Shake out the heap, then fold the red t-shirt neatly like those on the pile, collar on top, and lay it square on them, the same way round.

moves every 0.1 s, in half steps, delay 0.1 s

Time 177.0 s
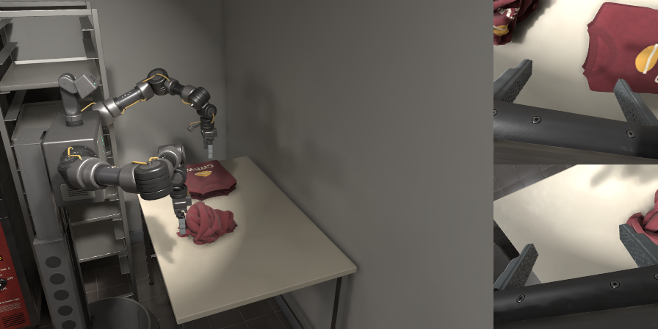C526 R437724568500600500474500597110e431644509 L453706698500600500474500596110e396623721

hold
B500500497
B501500488
B502500476
L501500496 B502500464
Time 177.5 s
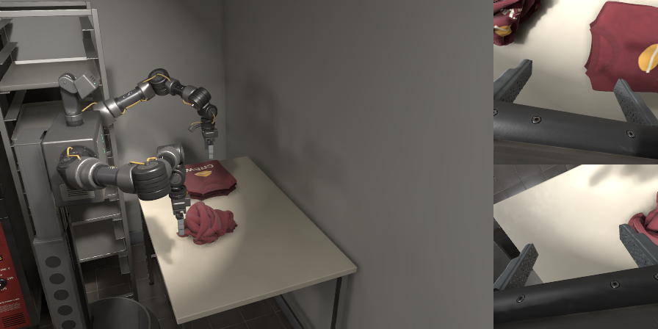C526 R437724567500600500475500597110e430644508 L454706697500600500475500597110e398623720

R500502494 L502500494 B503500455
B504500445
L501498496 B504500437
B504500431
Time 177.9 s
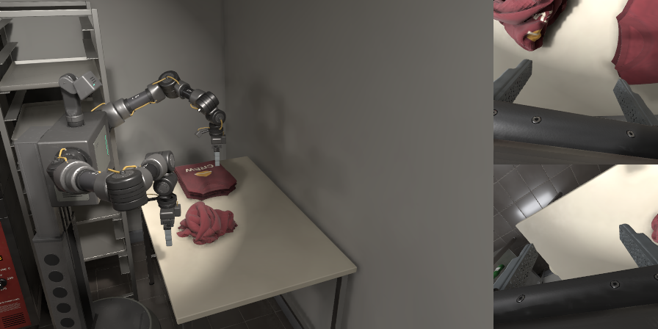C526 R429724548500600500491500600110e415645494 L467706674500600500491500600110e412623708

R498498499 B505500427
B506500424
B506500422
B505500422
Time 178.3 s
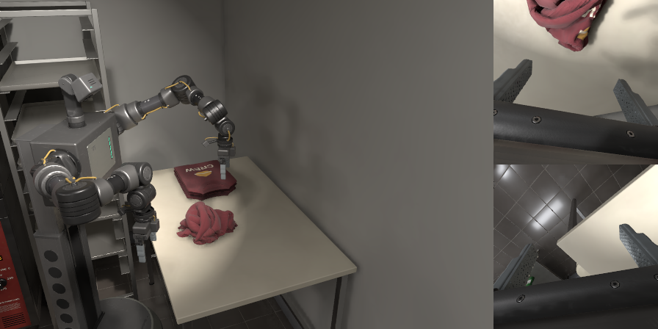C526 R413724526500600500513500599110e388644476 L478706639500600500513500599110e432623686

L498500499 B505500426
B505500431
B504500438
B504500445
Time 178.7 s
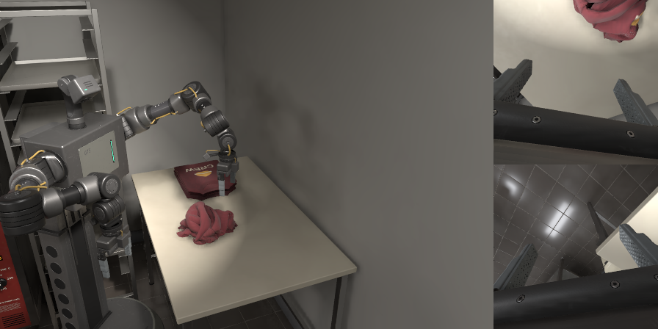C526 R394724509500600500533500595110e356645464 L481706607500600500532500595110e446623658

L501500504 B503500454
R501500502 B503500464
B502500475
B501500487
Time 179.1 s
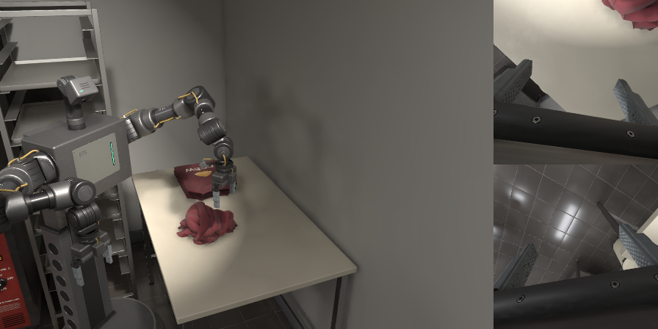C526 R378724499500600500547500588110e335645461 L479706583500600500547500588110e452623640

R503498503 L503500505 B504500496
B514500501
L503500503 B528500501
B540500500
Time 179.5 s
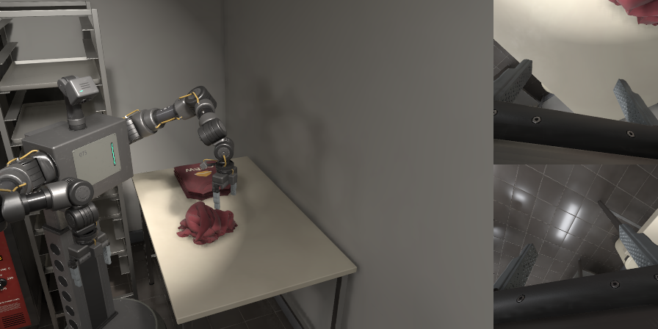C526 R378723498501600500548500588110e334644459 L480705581500600500548500588110e456623636

B550500499
L506506494 B556500499
B557500499
B553500499
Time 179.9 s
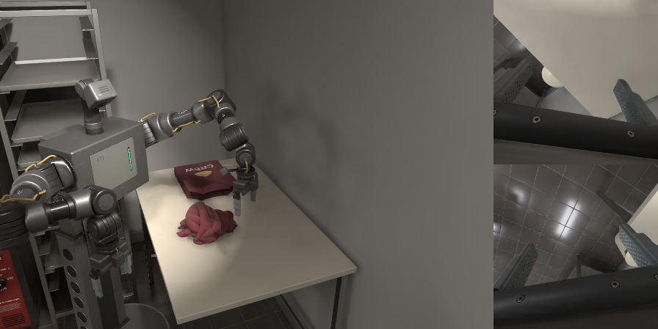C526 R401724485500600500548500588110e353644450 L502706569500600500548500588110e474623626

B546500499
B535500500
B521500500
B508500501
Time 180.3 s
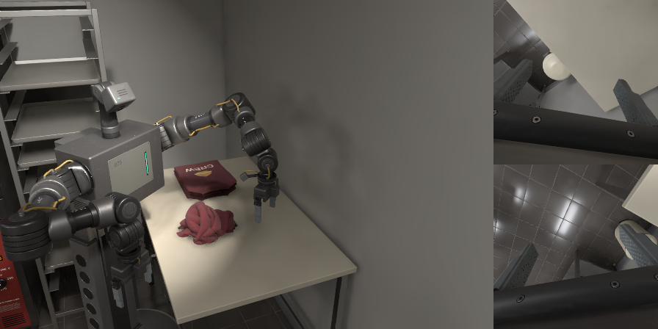C526 R416724477500600500548500588110e370644440 L518706560500600500548500588110e491623616

B501500508
B500500519
B503500531
L510506503 B504500540
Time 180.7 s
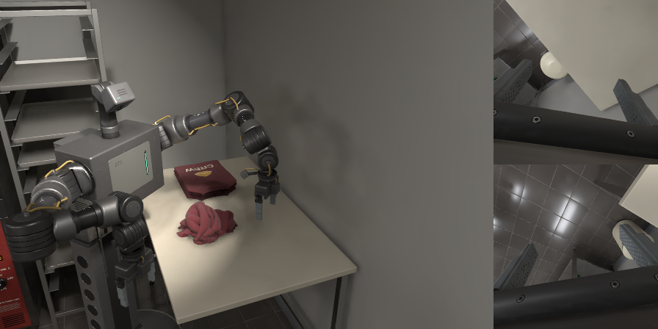C526 R420723478501600500545500589110e376644439 L519705565500600500545500589110e493623618

R510502501 L510506503 B505500549
B506500556
R497498503 B507500564
B507500570
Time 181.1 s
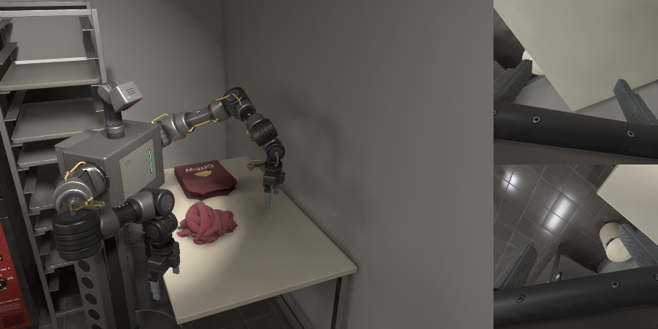C526 R442724487500600500530500595110e400644441 L525706588500600500530500595110e490623636

R501500502 L499500504 B508500575
L503502503 B508500576
B508500577
B508500579
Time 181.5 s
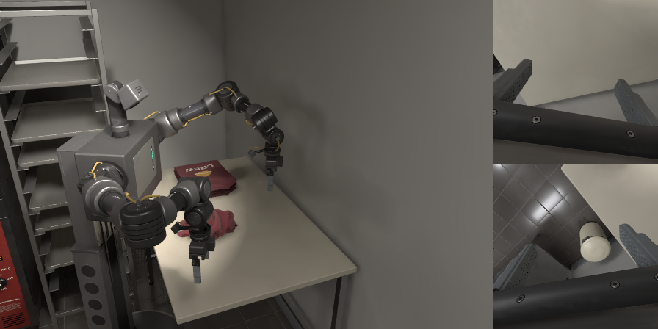C526 R467724506500600500508500600110e436645452 L526706624500600500508500600110e481623661

B508500577
B507500573
B507500568
B507500561
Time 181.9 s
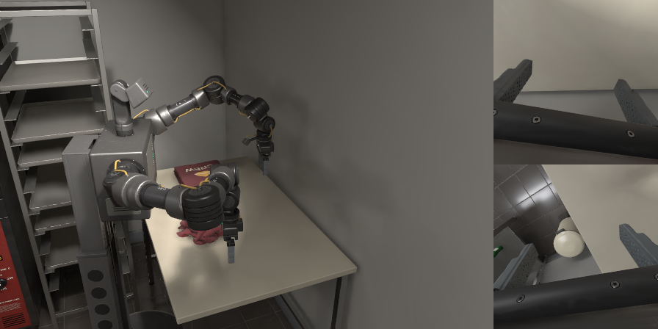C526 R488724531500600500485500599110e471645471 L518706659500600500485500599110e466623685

B506500554
R499500498 B505500545
L499498498 B504500536
B503500525
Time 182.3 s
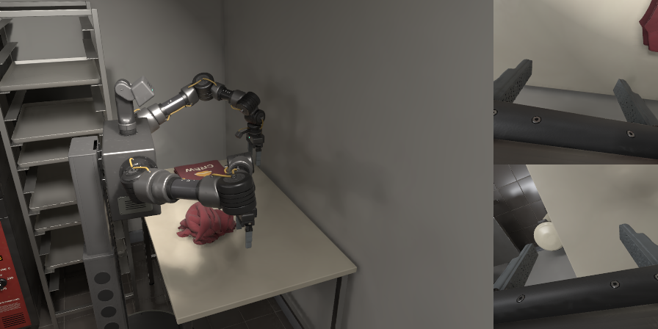C526 R499724550500600500470500595110e493645489 L508706681500600500470500595110e452623700

R499500498 L501500496 B501500514
R499500496 L502500494
hold
hold
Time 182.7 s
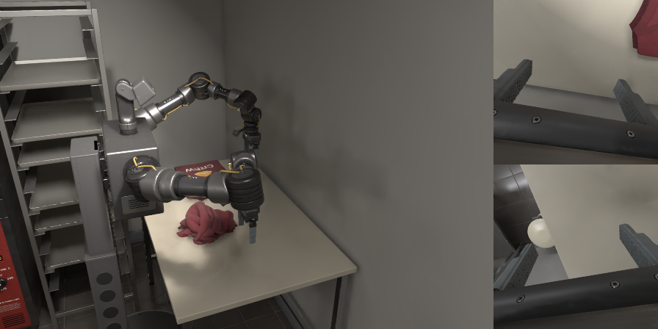C526 R500724555500600500466500594110e499645496 L505706686500600500466500594110e447623703

hold
hold
R497500516500492500500e505488518 L492500506
R495502530500482500496e510474535 L485498508
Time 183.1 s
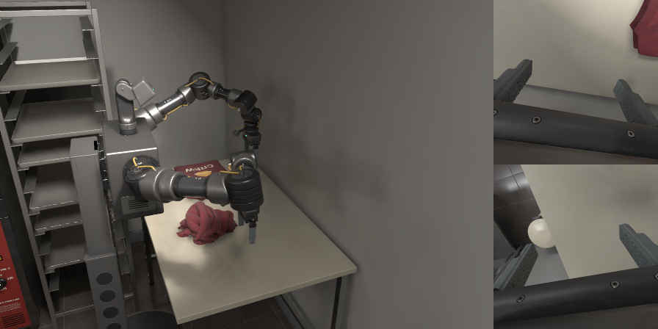C526 R500724554500600500466500594110e498645495 L506706685500600500466500594110e447623703

R492502546500472500500e513464552 L478498512
R491502558500466500493e514456563 L472498517
R491502562500464500500e512454569 L469498518
R492504560500464500500e512468569 L469496518
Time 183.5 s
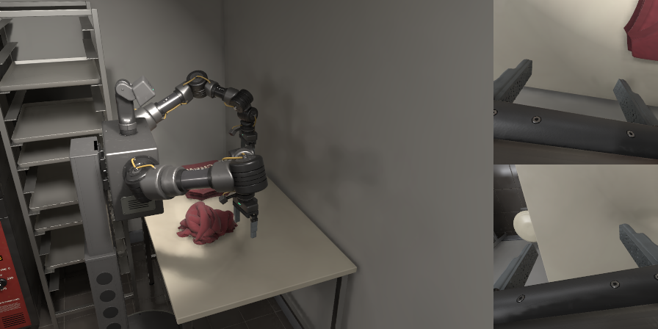C526 R499725565500600500446500584110e501637506 L501705688500600500466500594110e444622708

R491504556500464500500e513484560 L468498517
R491506556502462501492 L466498515
R492506554502464501500 L468498517
R492508554500464500497 L467498519
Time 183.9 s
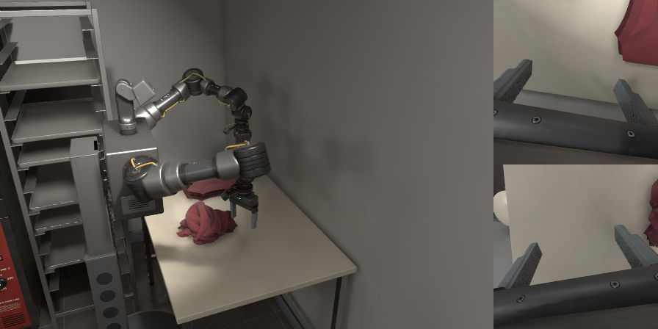C526 R497726577500600500425500566098e504633520 L494705692500600500466500594110e439621714

R494508553500464500500 L467498519
R492508552500464500497 L467498519
R494508548500464500500 L465498519
R494508546500464500500 L465498519
